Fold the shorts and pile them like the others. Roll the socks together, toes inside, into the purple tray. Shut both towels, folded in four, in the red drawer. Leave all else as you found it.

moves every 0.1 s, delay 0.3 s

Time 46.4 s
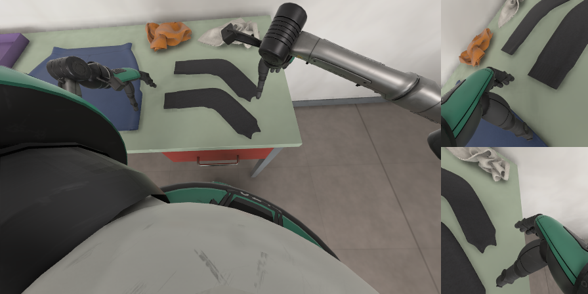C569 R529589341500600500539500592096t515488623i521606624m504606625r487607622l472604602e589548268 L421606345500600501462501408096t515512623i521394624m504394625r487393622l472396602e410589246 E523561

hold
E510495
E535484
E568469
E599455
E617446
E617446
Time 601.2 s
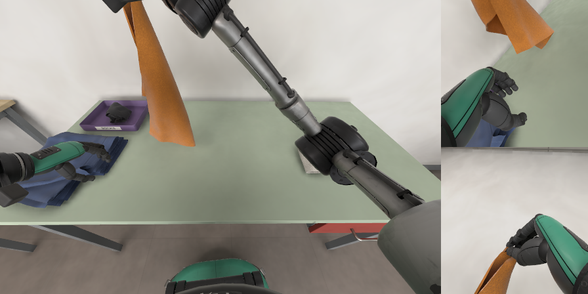C548 R459497358440538571475407529000t516541624i522551626m504550626r489542619l472549609e558555299 L413591315511597524459526412047t515484624i521422626m504422625r488421621l472420609e375510214 E497540

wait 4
L500499500m500499500
L499497503498500498500t500506500i500494500m500494500r500494500l501496500
L500495507496500495500t500508500i500492500m500492500r500493500l501495500
L500492512494500492500
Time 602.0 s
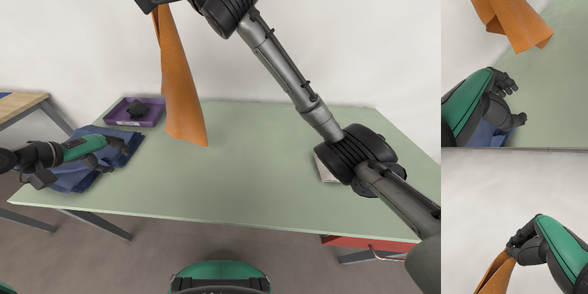C548 R467497360445538574477407530000t516541624i522551626m504550626r489542619l472549609e562555295 L419591320512597523454526415047t515484624i521422626m504422625r488421621l472420609e374510221 E500540

L500490515492500490500l500498500
L500489518491500488500l500498500
L501489519490500487500l500498500
L501490519490501487500
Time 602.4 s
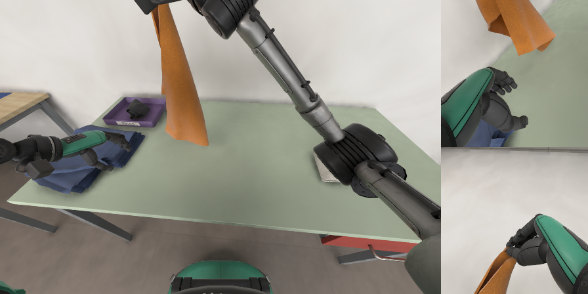C548 R467497360445538574477407530000t516541624i522551626m504550626r489542619l472549609e562555296 L419589322517597519455525414059t515490624i521416626m504416625r488415621l473415609e372515222 E500540

L501491519490501487500l500499500
L501492519490500487500
L501494519490500487500
L501496520491500488500
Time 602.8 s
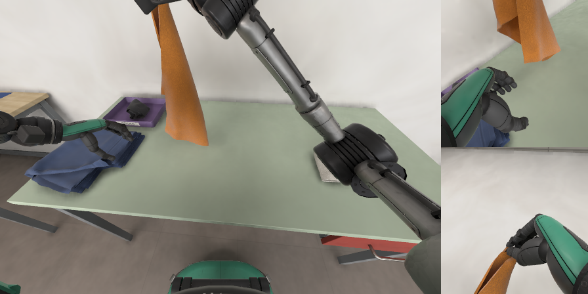C548 R467497360445538574477407530000t516541624i522551626m504550626r489542619l472549609e562555295 L420584330535593504459519411062t515492624i521414626m504414625r488414621l473412609e370527228 E500540

L501498519491500488500
L502499519491499487500
L504500519491499487500
L506501519492499487500
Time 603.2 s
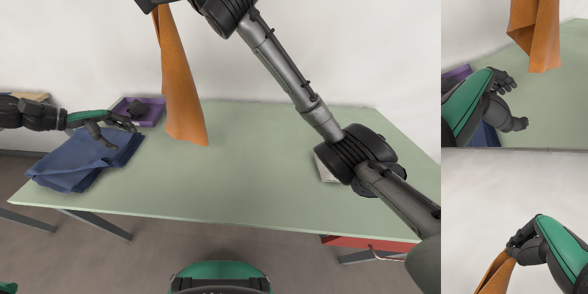C548 R467497360445538574477407530000t516541624i522551626m504550626r489542619l472549609e562555296 L421581338552585491461514409062t515492624i521414626m504414625r488414621l473412609e371540239 E500540

L508502518492498486500
L511502518492498486500
L513502518492498486500
L514502518492498487500
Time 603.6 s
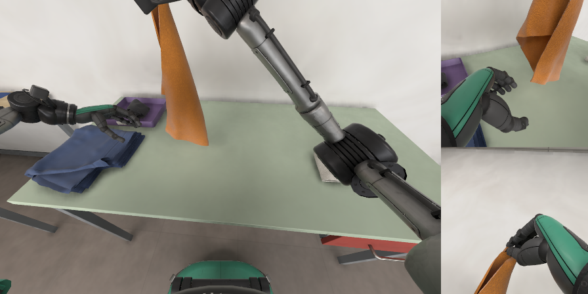C548 R467497360445538574477408530000t516541624i522551626m504550626r489542619l472549609e562555295 L422581344566573482464509407062t515492624i521414626m504414625r488414621l473412609e376550249 E500540

L515503517492498487500
L515502516493498488500
L514503514494498489500
L511502511496499491500
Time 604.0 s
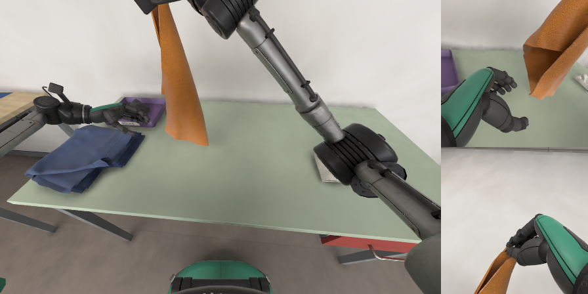C548 R467497360445538574477407530000t516541624i522551626m504550626r489542619l472549609e562555295 L428581353581553475468504405062t515492624i521414626m504414625r488414621l473412609e382557259 E500540

L508501508497499494500
L504500504498499497500
L502500501
L500500499500500500500
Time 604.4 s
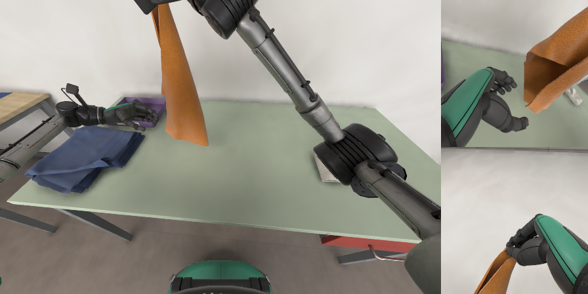C548 R467497360445538574477407530000t516541624i522551626m504550626r489542619l472549609e562555295 L434582359589537473470501405062t515492624i521414626m504414625r488414621l473412609e388562265 E500540

hold
Lt500497500i500502500m500503500r500503500l500503500
L504500499500501500500t500495500i500504500m500505500r500505500l500505500
L508501499500503500500t500495500i500504500
L512503497500505500500t500496500i500502500m500501500l500502500e504499506
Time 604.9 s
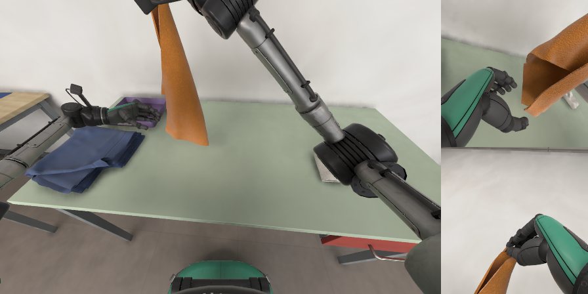C548 R467497360445538574477407530000t516541624i522551626m504550626r489542619l472549609e562555295 L435582360590534472471500404062t515492624i521414626m504414625r488414621l473412609e390563267 E500540

L515504496500506500500t501484498i500507499m500504499
L517505496500506500500t500497500i500502500m500501500
L518505495500506500500t499504500
L518505494500505500500
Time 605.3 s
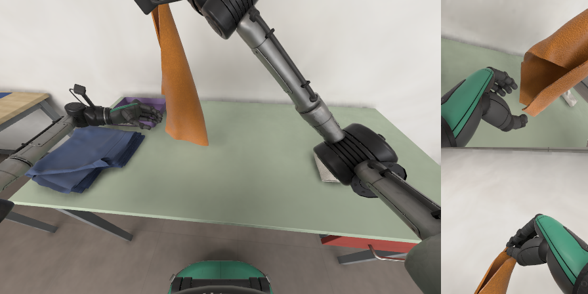C548 R467497360445538574477407530000t516541624i522551626m504550626r489542619l472549609e562555296 L437582359589534470468500405054t515487624i521418626m504419625r488419621l473417609e391563268 E500540

L518506493500504500500i500499500
L516506493
L514505494
L510503495
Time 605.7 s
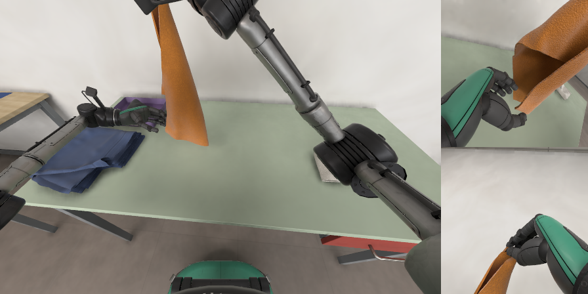C548 R467497360445538574477407530000t516541624i522551626m504550626r489542619l472549609e562555295 L444584357586534462460500408049t515484624i521421626m504420625r488419621l473417609e393564270 E500540

L507503496
hold
L501500499
hold
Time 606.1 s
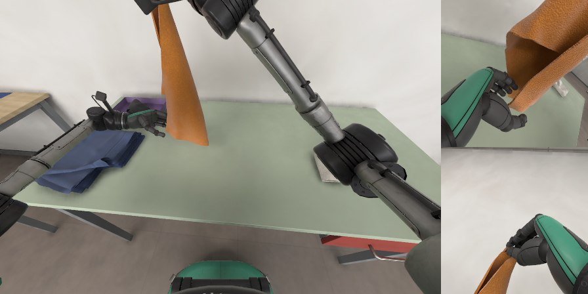C548 R467497360445538574477407530000t516541624i522551626m504550626r489542619l472549609e562555295 L451587354585534460458500409051t515487624i521420626m504420625r488419621l473417609e393566269 E500540

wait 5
Lt500495500i500505500m500505500r500505500l500504500
hold
Lt500495500i500505500m500505500r500505500l500504500
Lt500496500i500506500m500505500r500505500l500504500
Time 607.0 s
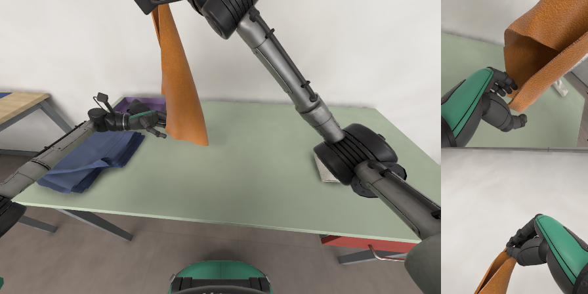C548 R467497360445538574477407530000t516541624i522551626m504550626r489542619l472549609e562555295 L452587354585534460458500409051t515487624i521420626m504420625r488420621l473417609e393566268 E500540

Lt500496500i500506500m500505500l500504500
Li500506500m500505500r500504500l500504500
Lt500496500i500506500m500505500r500504500l500504500
Lt500496500i500506500m500505500r500504500l500504500
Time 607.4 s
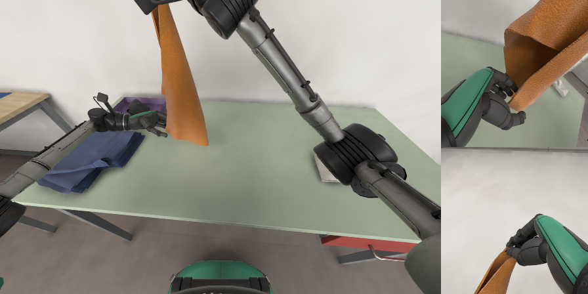C548 R467497360445538574477407530000t516541624i522551626m504550626r489542619l472549609e562555295 L452587354585534460458500409037t515480624i521428626m504428625r488427621l473423609e393566268 E500540

Lt500496500i500506500m500505500r500504500l500504500
Lt500496500i500506500m500505500r500504500l500505500
Lt500496500i500506500m500505500r500504500l500505500
Lt500496500i500506500m500505500r500504500l500505500
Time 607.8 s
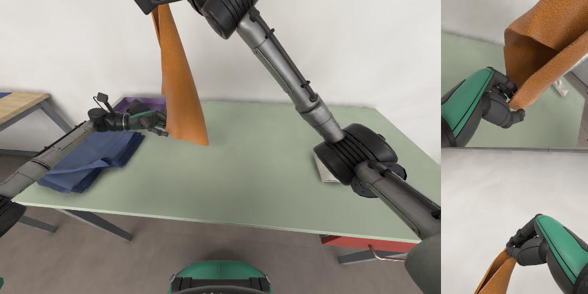C548 R467497360445538574477407530000t516541624i522551626m504550626r489542619l472549609e562555295 L452587354585534460458500409026t515476624i521436626m504434625r488432621l473428609e393566268 E500540

Lt500496500i500506500m500505500r500504500l500505500
Lt500496500i500507500m500505500r500504500l500505500
Lt500496500m500505500r500504500l500505500
Lt500495500i500508498m500505500r500504500l500506500
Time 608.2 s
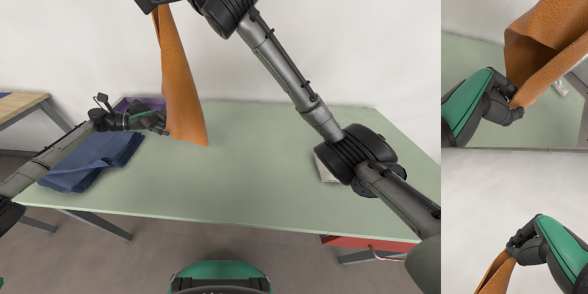C548 R467497360445538574477407530000t516541624i522551626m504550626r489542619l472549609e562555295 L452587354585534460458500409016t515472624i521442626m504440625r488436621l473434609e393566268 E500540

Lt500495500m500505500r500504500l500506500
Lt500495500m500506500r500504500l500506500
Lt500494500m500506500r500504500l500506500
Lt500493499r500504500l500506500
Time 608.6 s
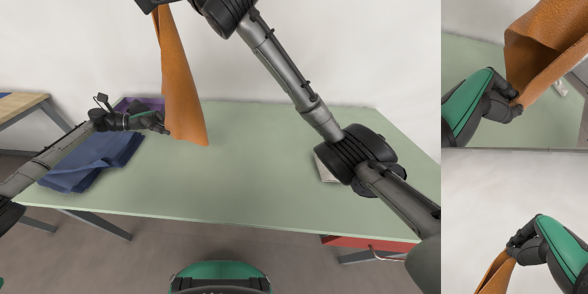C548 R467497360445538574477407530000t516541624i522551626m504550626r489542619l472549609e562555295 L452587354585534460458500409004t515467624i521450626m504446626r488441621l472441609e393566268 E500540

Lt501488497i499506498m500503498r500507500
Lt503471488i498516493m501508495r500507500
Lt505458477i497524487m501512492
Lt506455473i497526485m502513492
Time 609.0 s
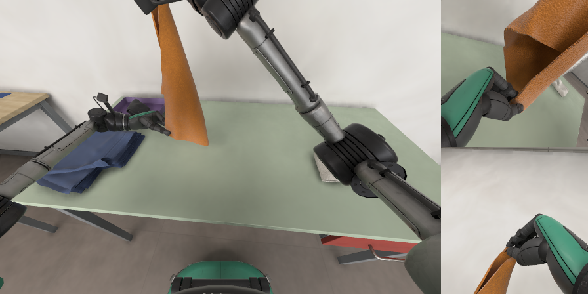C548 R467497360445538574477407530000t516541624i522551626m504550626r489542619l472549609e562555295 L452587354585534460458500409000t515465626i521450625m504451627r488446621l472448610e393566268 E500540

Lt506456474i497526486
hold
hold
hold
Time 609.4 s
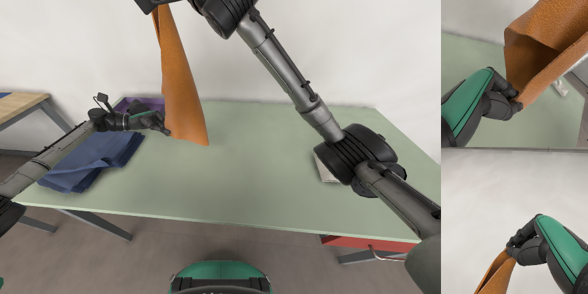C548 R467497360445538574477407530000t516541624i522551626m504550626r489542619l472549609e562555295 L452587354585534460458500409000t516462625i521450625m504452625r488453621l472451610e393566268 E500540

Lm502510494
hold
hold
Lm501511493
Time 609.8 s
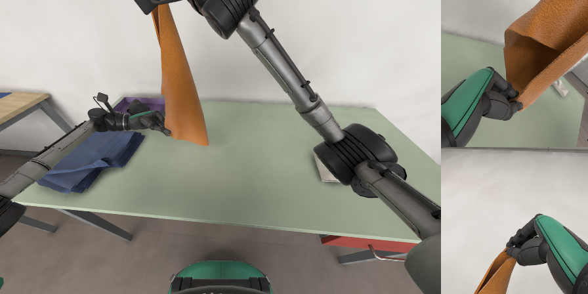C548 R467497360445538574477407530000t516541624i522551626m504550626r489542619l472549609e562555295 L452587354585534460458500409000t516462624i521450625m503454624r488453621l472451610e393566268 E500540

hold
hold
hold
hold
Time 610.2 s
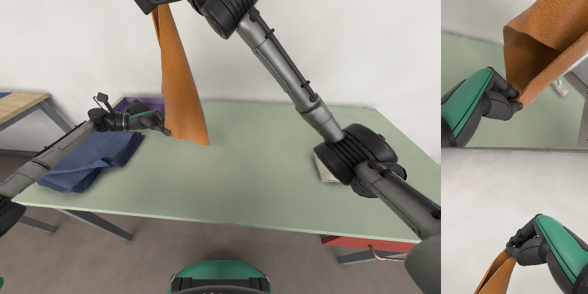C548 R467497360445538574477407530000t516541624i522551626m504550626r489542619l472549609e562555295 L452587354585534460458500409000t516462624i521450625m504453625r488453621l472451610e393566268 E500540

hold
hold
hold
hold
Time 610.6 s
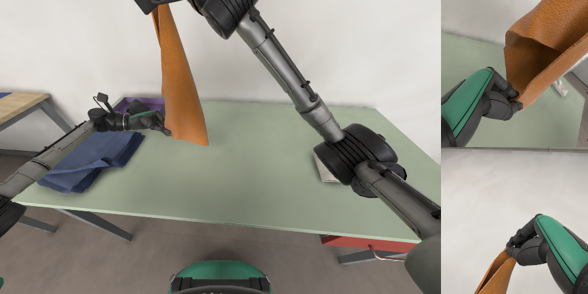C548 R467497360445538574477407530000t516541624i522551626m504550626r489542619l472549609e562555295 L452587354585534460458500409000t516462624i521450625m503454625r488453621l472451610e393566268 E500540

hold
hold
hold
hold
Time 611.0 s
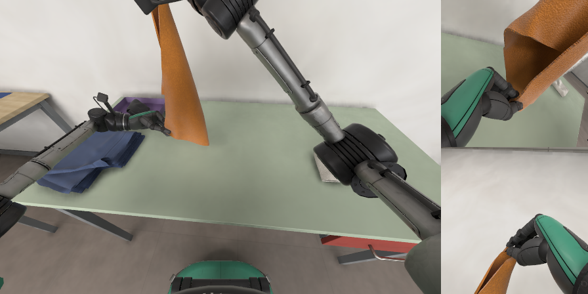C548 R467497360445538574477407530000t516541624i522551626m504550626r489542619l472549609e562555295 L452587354585534460458500409000t516462624i521450625m503454625r488453621l472451610e393566268 E500540

hold
R505499498499501500500 L500497500502499501500
R511500497499503499500 L500494499503499503500
R519500496498505499500 L499491498504498505500
R524500495497506498500 L498489498506497507500
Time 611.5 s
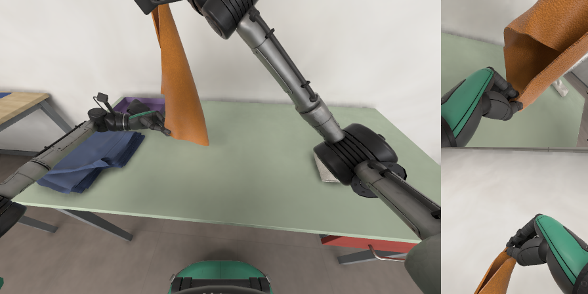C548 R467497360445538574477408531000t516541624i522551626m504550626r489542619l472549609e562555295 L452587354585534460458500409000t516462624i521450625m503454625r488453621l472451610e393566268 E500540

R526501495496507498500 L498487498507497507500
R527502495496507498500 L498486498507497507500
R527504495496507498500 L498486498506497508500e488486492
R527505495496508497500 L498486499507497508500e488485492
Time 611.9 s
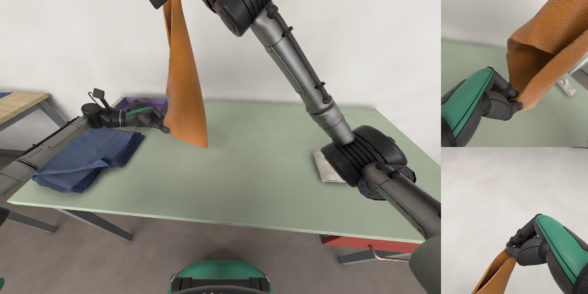C548 R475498359451542576478409536000t516541624i522551626m504550626r489542619l472549609e566556295 L451584353583544466461503408000t516462624i521450625m503454625r488453621l472451610e389564265 E500540

R526505495496508497500 L499486499507497508500
R526505495496507498500 L500486498507497507500
R525505495496507498500e515498496 L500486498507497507500
R525505495496508498500e515497496 L500486499507496508500
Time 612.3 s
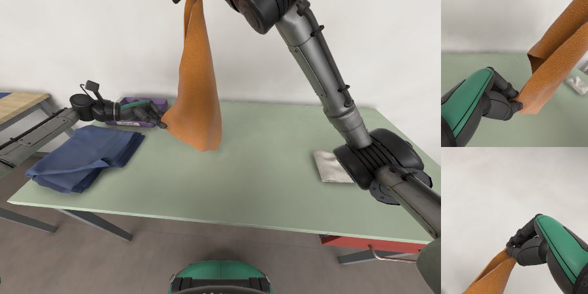C548 R487500357461548579480412543000t516541624i522551626m504551626r489542619l472549609e572556293 L450579353579556475464508407000t516462624i521450625m503454625r488453621l472451610e385559262 E500540

R525506495496507498500 L500486499506496508500
R525507495495507498500 L501485498506495508500
R524509495494506498500 L501485498506495508500
R524510495494506498500 L501485499506495508500
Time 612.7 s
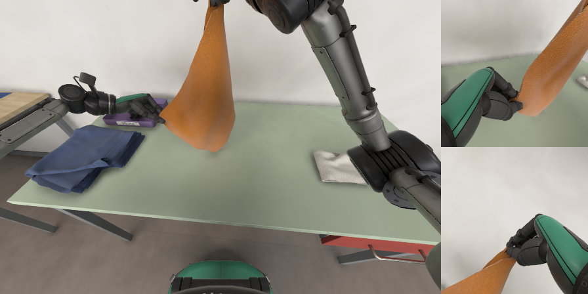C548 R498502355470553580482415550000t516541624i522551626m504551626r489542619l472549609e578556291 L450574353573566485468514406000t516462624i521450625m503454625r488453621l472451610e381554259 E500540

R525512496494507499500 L501486499506495508500
R525514496494507499500 L502485499506495508500
R524515495494506498500 L502485499506495508500
R523515495493506498500 L502485498506495508500
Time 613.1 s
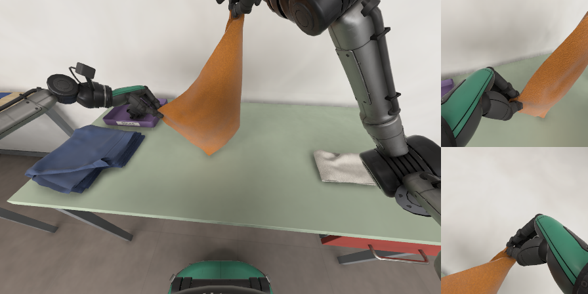C548 R509507352479559578485420557000t516541624i522551626m504551626r489542619l472549609e584557289 L450568353566575496473518406000t516462624i521450626m503454625r488453621l472451610e378550256 E500540

R522516495493507499500 L502486498506495508500
R522517496494507499500 L503486499506495508500
R521518496494506498500e514502490 L503487499506495508500
R520518496494506498500 L503487499506495509500
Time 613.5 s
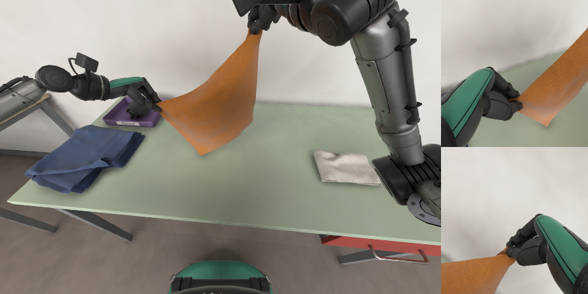C548 R519513350486567573489425566000t516541624i522552626m504551626r489542619l472549609e589558285 L450562353556582507477524406000t516462624i521450626m503454625r488453621l472451610e377546254 E500540

R518518496494507499500 L503488498505495509500
R517518496493507500500 L503488498505495509500
R516519497493508500500 L504489498505494509500
R515520497493508500500 L505490499505493510500
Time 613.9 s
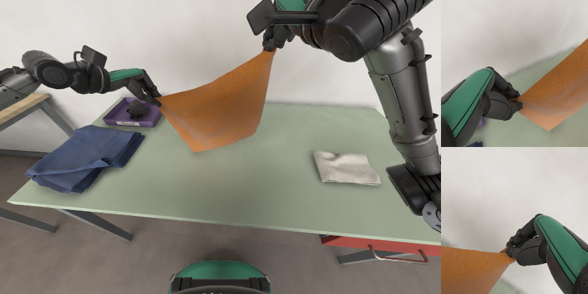C548 R528521348494573569494431572000t516541624i522552626m504551626r489542619l472549609e594560281 L451557353545587518481530406000t516462624i521450626m503454625r488453621l472451610e376543254 E500540

R515522497492509500500 L506490499505493511500
R515522497492509500500 L507490498505493511500
R514523497492509500500 L508490498505493510500
R512524497493508500500 L508491498505493510500
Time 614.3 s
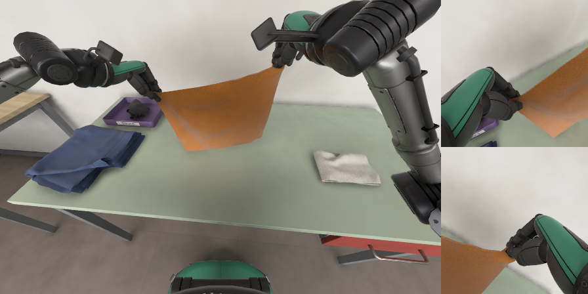C548 R535530347501579561503439579000t516541624i522552626m504551626r489542619l472549609e597562278 L452553353531591528485534407000t516461624i521450626m503454625r488453621l472451610e377542256 E500540

R510523497493507500500 L508492499505493509500
R509521498494507501500e503503496 L507493499504494508500
R507516499495506500500 L506495499503495506500
R505511499496504500500 L504496499502497505500
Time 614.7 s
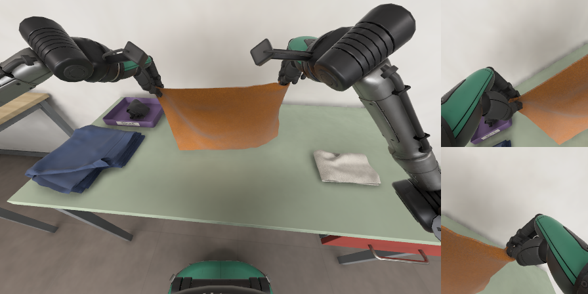C548 R540539346507584553512446584000t516542624i522552626m504551626r489542619l472549609e598564276 L454550352516592536489538408000t516461624i521450626m503454624r488453621l472451610e380542262 E500540

R502506499 L502497499501498503500
R500502499499501500500
hold
hold
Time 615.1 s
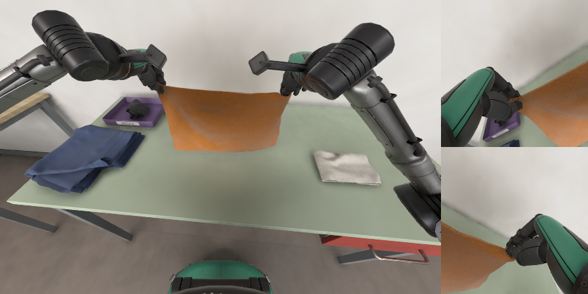C548 R543547344510588546519453586000t516542624i522552626m504551626r489542619l472549609e598565275 L457547352504591542492542410000t516461624i521450626m503454624r488453621l472451610e383542267 E500540

hold
hold
hold
L500500500
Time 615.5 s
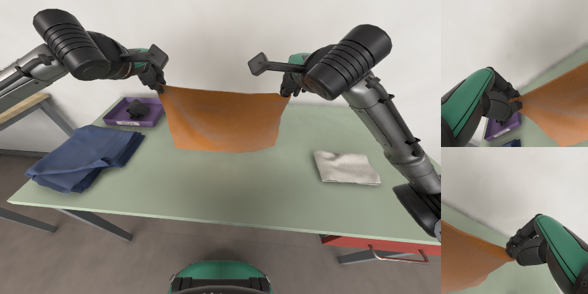C548 R543547344511588545520453586000t516542624i522552626m504551626r489542619l472549609e598565275 L457547352503591542492542410000t516461624i521450626m503454624r488453621l472451610e384542268 E500540

hold
hold
hold
hold
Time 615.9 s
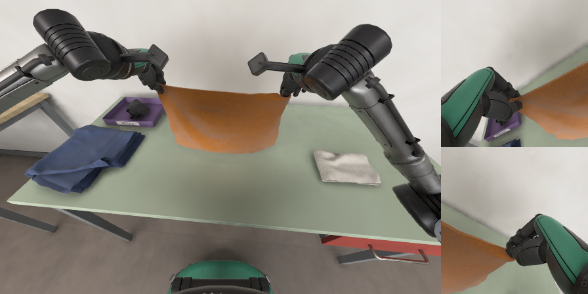C548 R543547344511588545520453586000t516542624i522552626m504551626r489542619l472549609e598565275 L457547352503591542492542410000t516461624i521450626m503454624r488453621l472451610e384542268 E500540

hold
hold
hold
hold
